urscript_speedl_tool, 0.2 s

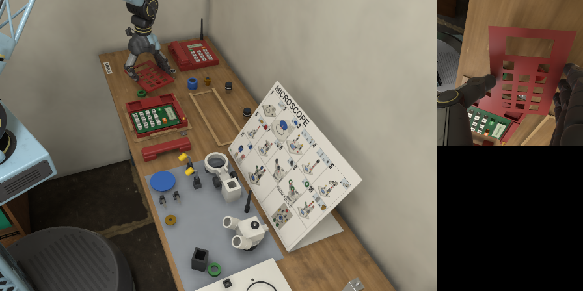R -253 851 1188, -7 100 -5, 73 9 67, 110, tips 0 -37 174, 30 97 175, 0 97 175, -30 96 175. Base. Camera 933, 4 72 69, 100 -5 0

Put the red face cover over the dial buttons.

speedl(in_tool([-0.122, -0.052, -0.017, -0.02, 0.09, 1.33]), a=5)
rq_move(95)
set_thumb([0.000, 0.000, 0.000])
set_index([0.000, 0.000, 0.000])
set_middle([0.000, 0.000, 0.000])
set_ring([0.000, 0.000, 0.000])
set_base([0.000, 0.000, 0.00])
